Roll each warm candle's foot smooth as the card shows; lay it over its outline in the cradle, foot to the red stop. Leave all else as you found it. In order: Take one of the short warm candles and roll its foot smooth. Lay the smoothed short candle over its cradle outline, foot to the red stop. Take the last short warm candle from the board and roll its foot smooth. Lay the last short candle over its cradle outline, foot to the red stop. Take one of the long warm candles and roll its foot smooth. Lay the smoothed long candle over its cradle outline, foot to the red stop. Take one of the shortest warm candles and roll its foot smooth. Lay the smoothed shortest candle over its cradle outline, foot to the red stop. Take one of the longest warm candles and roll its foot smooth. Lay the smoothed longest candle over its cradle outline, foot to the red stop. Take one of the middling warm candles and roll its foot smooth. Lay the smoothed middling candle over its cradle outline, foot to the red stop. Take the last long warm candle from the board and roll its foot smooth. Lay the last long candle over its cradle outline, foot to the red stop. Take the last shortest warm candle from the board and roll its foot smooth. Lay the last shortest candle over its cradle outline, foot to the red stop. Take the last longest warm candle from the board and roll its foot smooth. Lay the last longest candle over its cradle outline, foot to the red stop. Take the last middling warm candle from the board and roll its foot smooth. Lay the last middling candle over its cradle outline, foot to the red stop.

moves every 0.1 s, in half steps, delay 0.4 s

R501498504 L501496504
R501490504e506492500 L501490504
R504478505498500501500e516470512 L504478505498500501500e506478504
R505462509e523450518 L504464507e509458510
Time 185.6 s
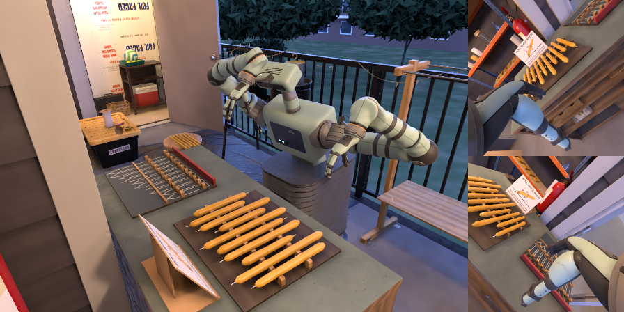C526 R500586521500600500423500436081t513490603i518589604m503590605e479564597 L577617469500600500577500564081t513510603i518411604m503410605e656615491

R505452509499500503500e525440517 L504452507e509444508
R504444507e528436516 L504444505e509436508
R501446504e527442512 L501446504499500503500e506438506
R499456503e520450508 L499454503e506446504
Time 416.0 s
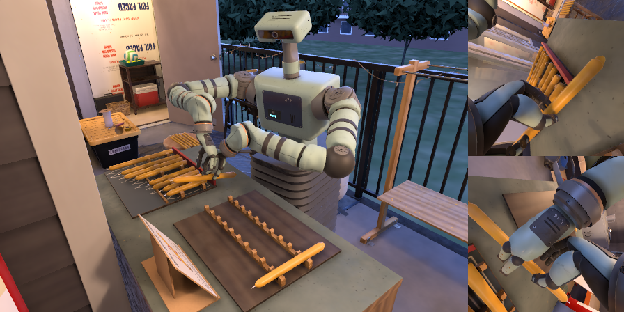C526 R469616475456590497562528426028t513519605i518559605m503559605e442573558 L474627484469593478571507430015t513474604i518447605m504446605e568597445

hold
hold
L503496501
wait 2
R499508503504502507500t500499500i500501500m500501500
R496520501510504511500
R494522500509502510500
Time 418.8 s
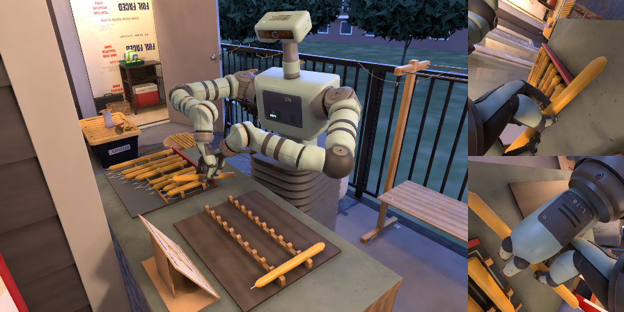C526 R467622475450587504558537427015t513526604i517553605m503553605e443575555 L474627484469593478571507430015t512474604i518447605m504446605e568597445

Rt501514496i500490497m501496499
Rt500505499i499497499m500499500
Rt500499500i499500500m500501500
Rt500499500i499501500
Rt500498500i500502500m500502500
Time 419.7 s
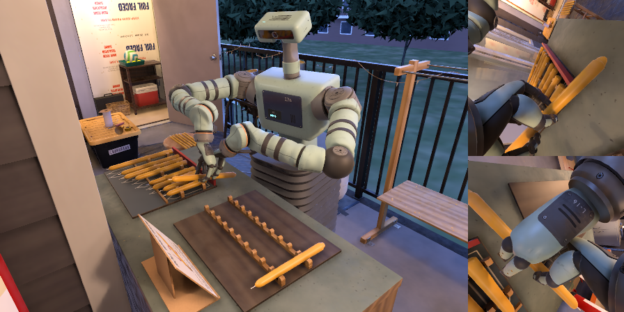C526 R467622475450587504558537427019t513523604i517555605m503555605e443575555 L474627484469593478571507430015t512474604i518447605m504446605e568597445

hold
Ri501501500 Lt502480493m500506497
hold
R503498503
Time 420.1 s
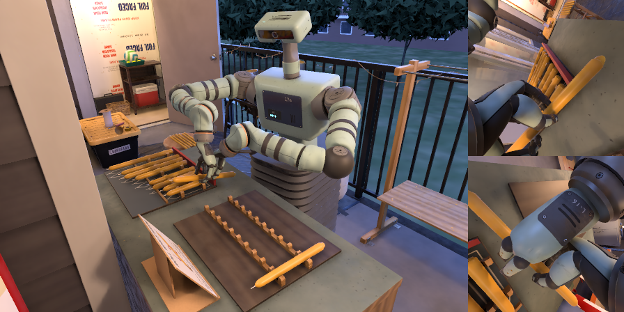C526 R467622475450587504558537427027t513520604i517559605m503559605e443575555 L475627484469593478571507430015t513474604i518447605m504446605e568597445

hold
R501498502
hold
hold
R501498502499500503500t500503500i500497500m500497500
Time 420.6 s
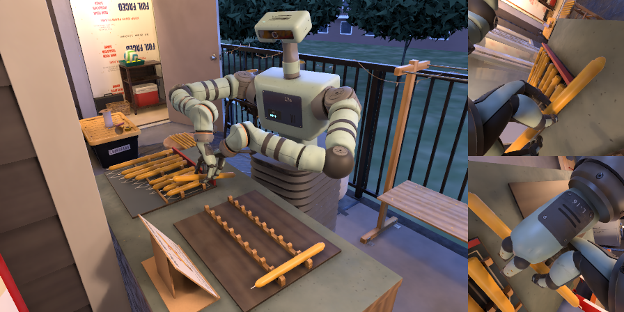C526 R467622475450587504558537427028t513519604i518560605m503560605e443575555 L475627484469593478571507430015t512474604i518447605m503446604e568597445

R501496502497500503500t500505500i500494500m500495500
Rm500495500
Rt500504500i500494500m500495500
Rt500503500i500495500m500495500
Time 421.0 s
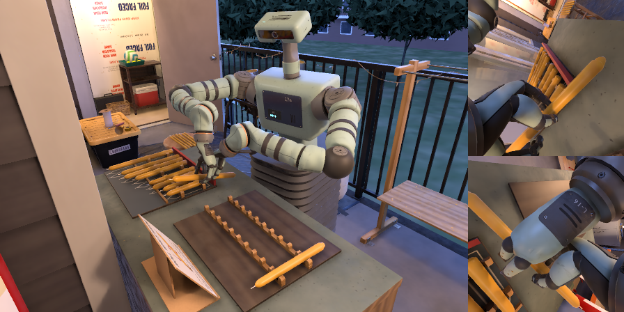C526 R467622475450586504557537427027t513520604i518559605m503559605e443575555 L474627484469593478571507430015t512474604i518447605m503446604e568597445

Ri500497499m501499499
Rt501510497i499493497m501498498
Rt502518494i499489496m501496498
Rt502520493i499488496m500494498
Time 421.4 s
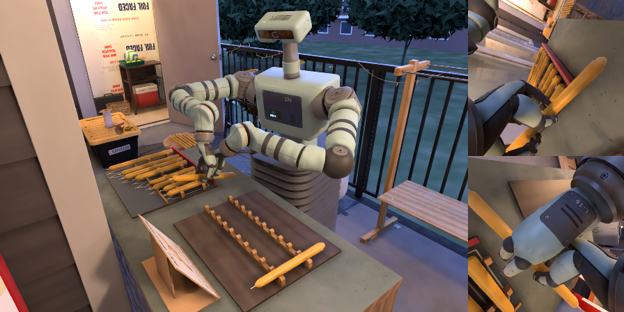C526 R466622475449586503557536426018t513523605i518553606m503553606e443575555 L475627484469593478571507430015t512474604i518447605m503446605e568597445

Ri500487495m500493498
Ri500486495 Lt501485495i500511496m500505498
L503498503t500495499i500504499m500502500
R503498503 L504498505t500501500i500499500m500499500
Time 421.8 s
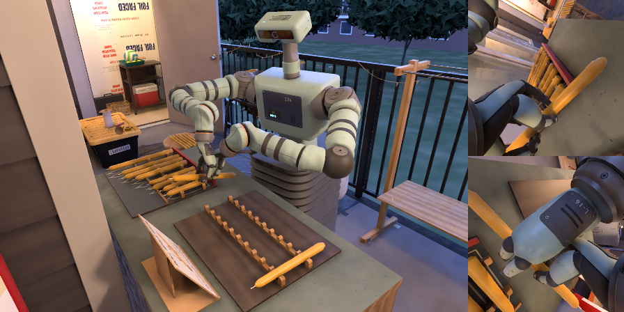C526 R466622475449586503557536426015t513525604i517553605m504553605e443575555 L475627484469593478571507430015t512474604i518447605m503446604e568597445

R504496505496498501500 L508494510499498498500t500501500m500499500
R502494506494498500500 L514490517500498494500t500501500i500498500m500498500
R502492508489496499500 L521486527502496487500t501502500i500498500m500497500
R503490510485494501500 L528488535503496482500t501505500i500495500m500495500
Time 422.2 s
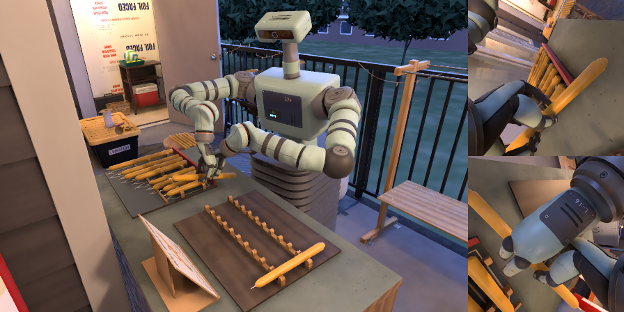C526 R467622475449586503557536426015t513525604i518552605m504553605e443575555 L475627485469593478571507430018t512476605i518446606m503445605e568597445

R502494508487496500500 L531498538502496480500m500497500
R502500508492496501500 L529508539504494480500
R501506504494498500500 L529518537504494480500
R503512501 L529524537504496480500
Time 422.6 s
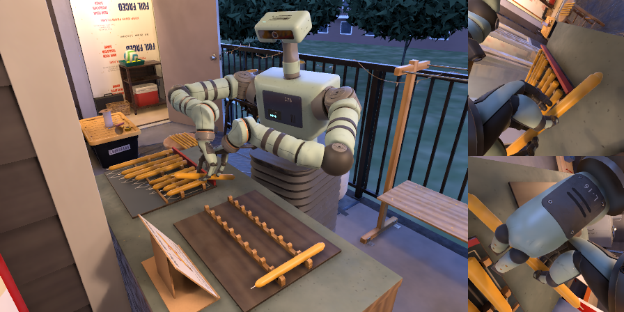C526 R467621476449586495560531426015t513525604i518552605m504553605e441576559 L479626489478595479573502432023t512478605i518443606m503442605e566593444

R503512501 L526526536504494480500
R501512502 L523524532504494480500
R501510502 L519518525503498484500
R503504503 L512510517501498491500
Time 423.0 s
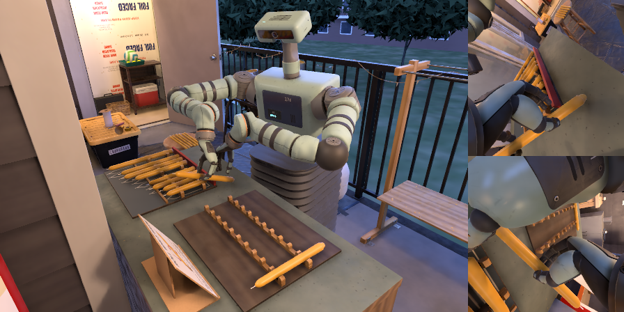C526 R467623476449586490561527425015t513525604i518552605m504553605e440579561 L486630498493598481575492435028t513481605i518440606m503441605e563591445

R503500503 L508504510
hold
hold
hold
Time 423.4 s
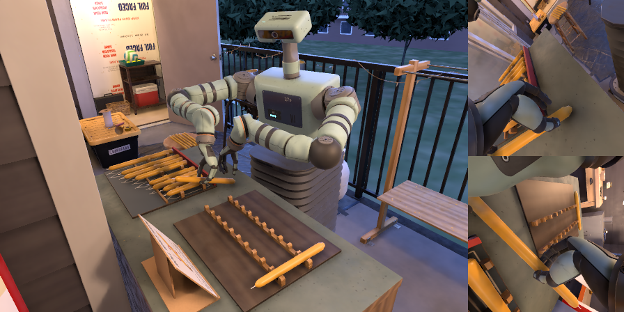C526 R467626476449586490561527425015t513525604i518552605m504553605e440580561 L490635503505598483576485437028t513481605i518440606m503441605e559590447

L501504502t500494500i500506500m500505501
L501512502500498500500m500510501
L503512501t500494500i500506500m500507500e501518504
L503508501500498500500t500495500i500506500m500506500e501516504
Lt500495500i500505500
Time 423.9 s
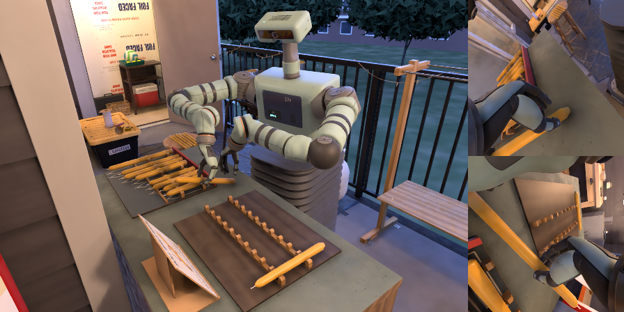C526 R467626477449586490561527425015t513525604i518552605m504553605e440581561 L491635503506598483576484437028t513481605i518440606m503441605e559591447

Lt500498499i500503499m500502499
L501498504t501491497i500507497m500504498
Lt500499500i500501500m500501500
R502496499503502503500 L502498499503502503500
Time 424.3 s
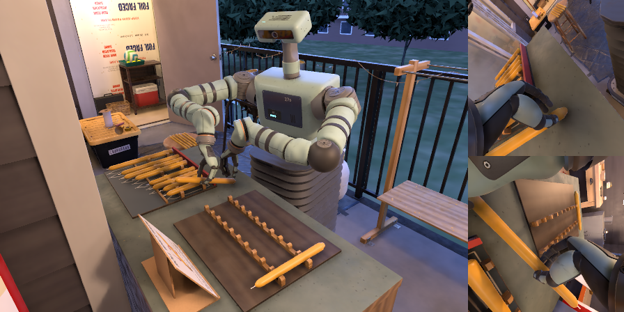C526 R467626477449586490561527425015t513525604i518552605m504553605e440581561 L491638504506598483577484438012t513474605i518448606m503449606e559593447

R505498496516512518500 L508502493516512518500
R510500492530522534500 L516506484529522533500m500499500
R513498489536524539500 L517510480535524537500
R512496492526518529500 L512512484528518529500
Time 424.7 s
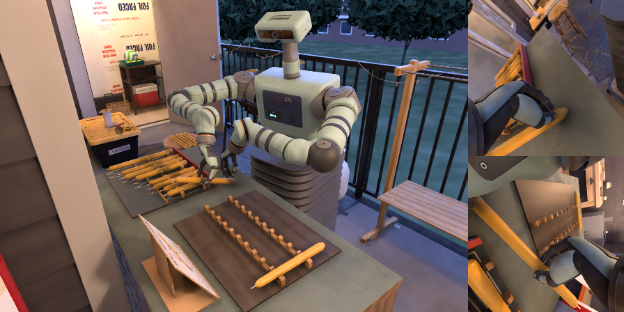C526 R467626476449585491560528425015t513525604i518552605m504553605e440580561 L490638504505599484577486437005t513470604i518452605m503452605e560594447

R499492504489494493500 L496506499491492492500
R485488519451468453500 L478500518452466455500
R472490530434454431500 L464502531434454433500t500499500m501503499
R471496528433454429500 L464506531433454429500m501504499
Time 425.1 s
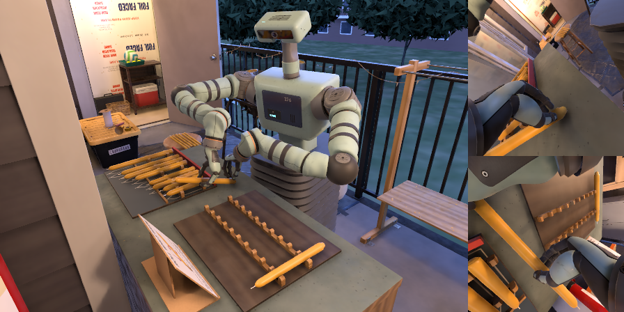C526 R468626475430570518538557427015t513525604i518552605m504553605e451571545 L492640501481598507565518426008t513471605i518451606m503449606e578607446

R490496509476486478500 L490500509476484476500t499496499e441464532
R515496487531524538500 L522492484533524538500t499494499m500501500e600576451
R534498470561542566500 L543492465564544568500
R533500471567546571500 L543498463567546571500t499495499m499500500
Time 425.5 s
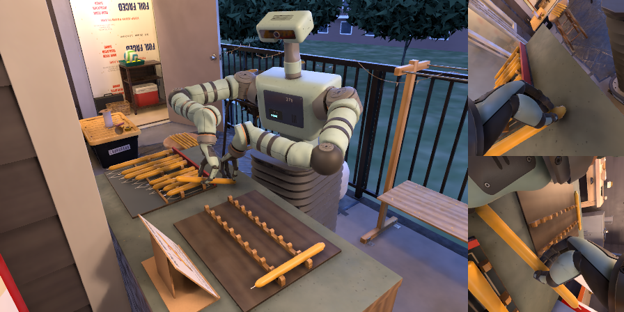C526 R466626477463589475569509429015t513525604i518552605m504553605e436589574 L489641504520594472579467448011t513474605i518451606m504450605e545584455

R510494492532522534500 L514500485530520534500
R488488516476484478500t503520493i499488496 L483500514476482478500
R471492535440460439500 L463502535443462441500m500504499
R467496536430452426500 L459506536432452427500
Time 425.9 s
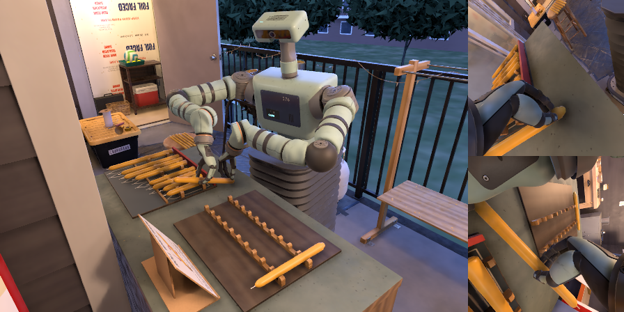C526 R468626475439579503550542425015t513525604i518552605m504553605e448573549 L492640502493600495572501431008t513471605i518451606m504450606e574605445

R484496516456470455500 L480504515455468453500m500503499
R508496493511510515500 L513496489511510515500t500494498m500501499
R532498475555538558500 L537492471557538559500t500494498
R536500467567546571500 L545496462570546572500m501499500
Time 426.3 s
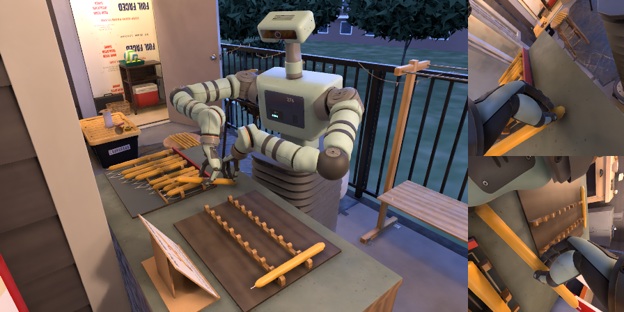C526 R467626477457588480567516427015t513525604i518552605m504553605e436587572 L489641504515596476578474444009t513472605i518451606m503450606e547587453

R520496483550536555500 L527500472550534555500m501501500
R495490510498500501500 L495500504497498503500e499508503
R478490528452468450500 L471502528453468452500m500504499e377424517
R467494536433454429500 L460504538435454429500
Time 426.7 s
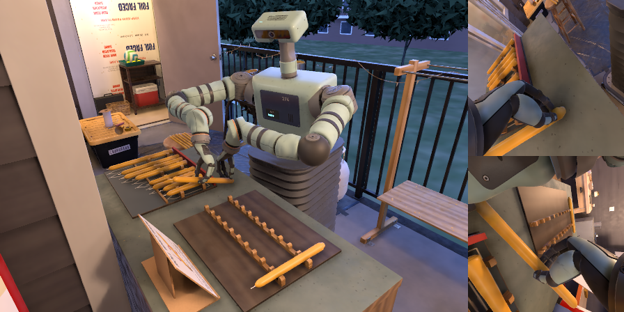C526 R468627475438578505549544425015t513525604i518552605m504553605e446575552 L492640501492600496572503430006t513469604i518451606m503449606e570601445

R474496525437458436500 L469506527439458436500t499497499m500504499
R498496501487494492500 L498500501489492491500t499495499
R521498481543530547500 L529492478545530547500m500501500
R536500467566544569500 L545494462566546569500t499494499m500499500
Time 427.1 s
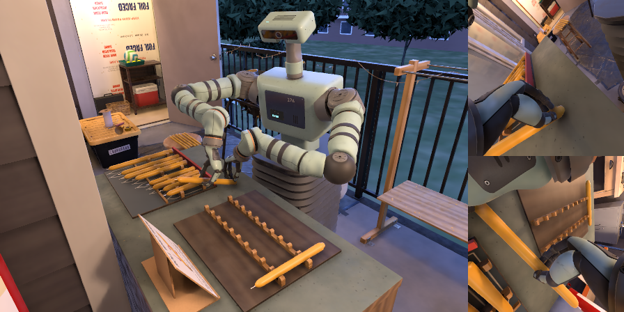C526 R467626477459588479567514427015t513525604i518552605m504553605e437584568 L489641504517595474578471445008t513472605i518451606m504451605e552590451

R528500476564544568500 L537500465565542569500
R504492501518516524500 L508502491521512525500
R486488521466480467500 L479500519467476469500
R469494535439458436500 L462502538439458436500
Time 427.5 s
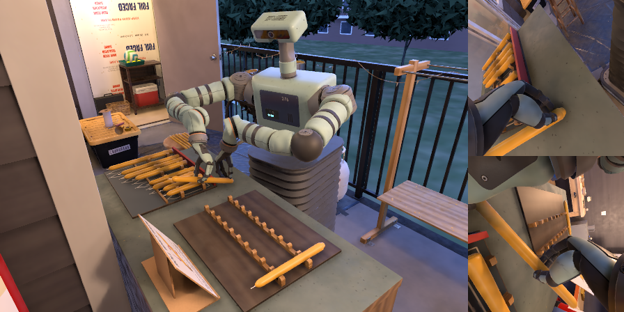C526 R466626477448585491560529425015t513525604i518552605m504553605e443576555 L490640503505599484576486437007t513470604i518451606m504451606e566599446

R470498531430452426500 L461508534432452425500t500498499m499504499
R489496510464478466500 L486502509466476465500
R511496490522518529500 L518494486524518530500m500501500
R533498472560540562500 L541492470563542564500t499495499m500499501e669628432
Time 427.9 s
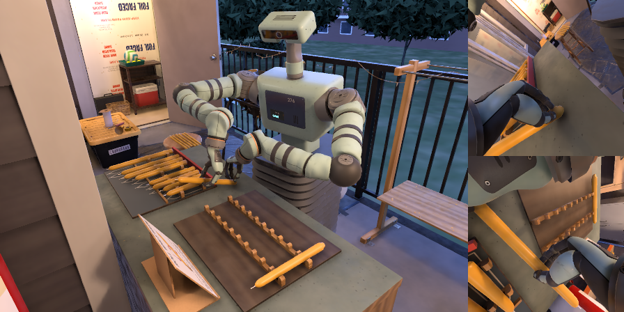C526 R467626477452587485563522426015t513525604i518553605m504553605e439581564 L490640503510597479578479441008t513471605i518451606m504450605e556592449

R534500470569546570500 L545498462570546572500t499495499
R515496489542528545500 L520502479540528546500
R492490513486492490500 L488502508486490490500m501502499
R474492530446466444500 L466502532449464445500t499499500m501504498
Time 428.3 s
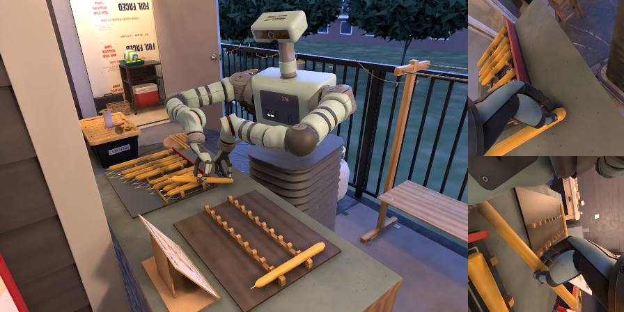C526 R466626478453587484564521426015t513525604i518552605m504553605e441578559 L489640504510597478578479441007t513470604i518451606m503451605e562596447

R467496534432454427500 L459506536435454429500t500499500
R478496522444464445500 L473506521448462443500m500503499
R503496497499502503500 L506498494501500502500m500501500
R527498479549534554500 L532492477551534553500m500499501
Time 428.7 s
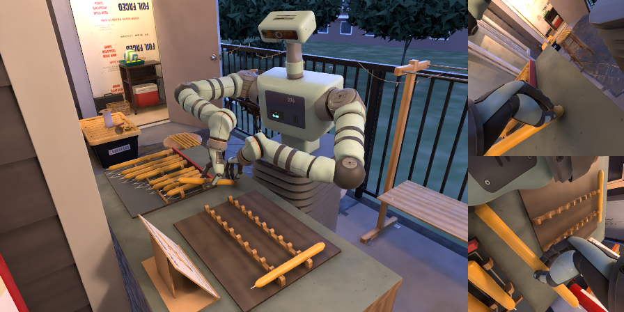C526 R469626475441581499554538425015t513525604i518553605m504553605e440579561 L492640501496599490574496433007t513469604i518451606m503449606e560595447

R536500469567544571500 L545496464568546573500t500494498m500499500
R525500479558540561500 L532500469556540564500
R499492504508508512500 L501502496509506514500
R480488523459474459500 L476502524462472460500t499499500
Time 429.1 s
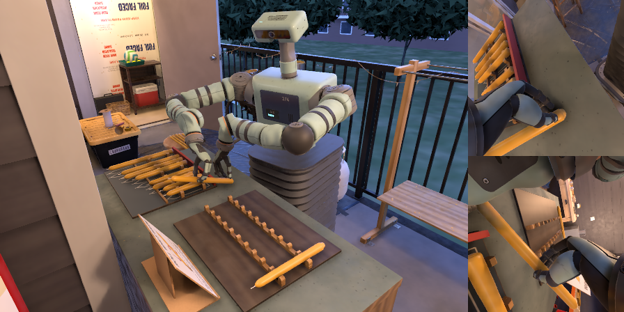C526 R465626478458588478567514427015t514525604i518552605m504553605e439580562 L488641505517595474578471445007t513472605i518451606m504452605e558593448

R467494536436458432500 L460504538438456432500m499505499
R471498528433454429500 L464506531435452429500t499498500
R494496506476484478500 L493500504476484478500t499496499m500502500
R517496486533524538500 L524492482534524539500t499494498m500499500e601576448
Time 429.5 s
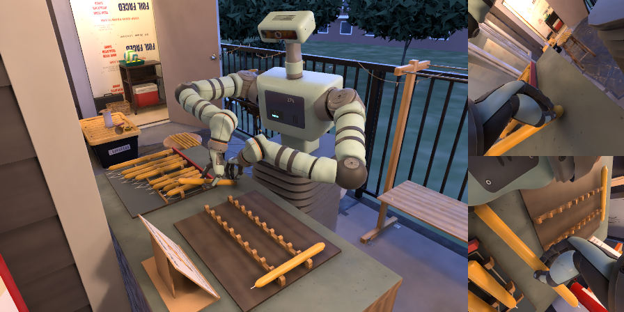C526 R469626475442582498555536424015t513525604i518553605m504553605e442576557 L492641501497599489575495434007t513470604i518451606m504449605e564598446

R534500470563542566500 L544494467566544567500
R531502471567546571500 L541500464569546570500m500499500
R509494495531524536500 L514502485531520536500
R489488518476486478500 L483500514476482478500m501503500
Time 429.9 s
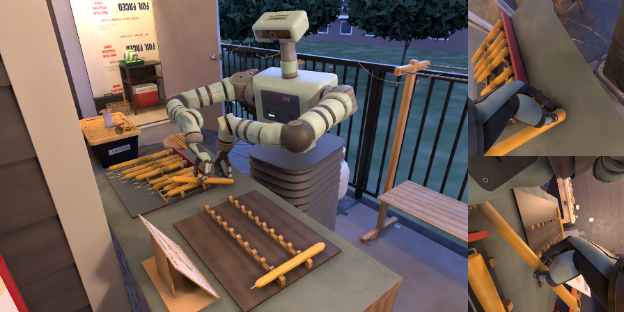C526 R464626479464589473570507429015t514525604i518553605m504553605e438583566 L487641505522593470579465449008t513472605i518451606m503452605e554590449

R473492532442462439500 L463502535445462440500m501504499
R469496533430452426500 L459506536432452427500t499499500m500505499
R482496516454470454500 L480504517455468453500
R506498494511510515500 L511496490513510515500t499494499m500501500
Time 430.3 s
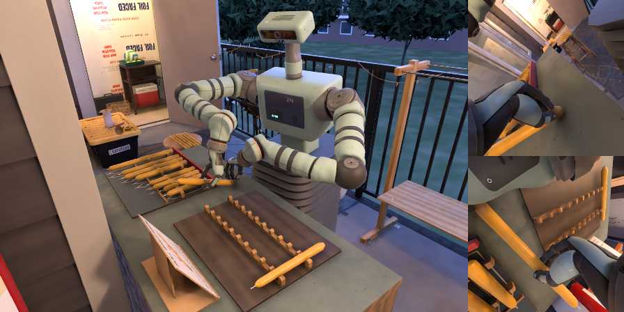C526 R470626474434574510545549426015t513525604i518553605m504553605e444574554 L493641500487599500570509429006t512468604i518451606m503447606e568600445

R529500474555538558500 L537492471557540559500m500499500
R536500467567546571500 L545496462568546573500
R520496485551536555500 L527500474550532555500t500496499
R497494509500500500500 L496498506500498500500
